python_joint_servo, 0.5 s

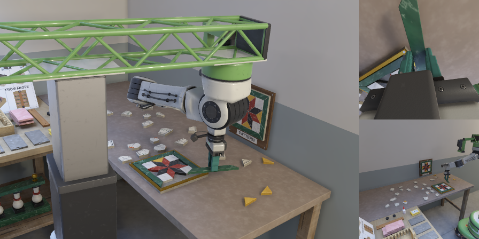R joints -114 84 115 111 -74 -69 10, 516 312 74, 0 0 -100, -21 -98 0, 26. Torso joints 501. Base. Camera -268 -901 897, 42 82 -40, 90 -44 5
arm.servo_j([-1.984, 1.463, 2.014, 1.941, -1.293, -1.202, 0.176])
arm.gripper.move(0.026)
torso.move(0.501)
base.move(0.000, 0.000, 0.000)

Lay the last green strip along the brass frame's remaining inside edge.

arm.servo_j([-2.261, 1.491, 2.074, 1.951, -1.282, -1.142, 0.108])
arm.gripper.move(0.000)
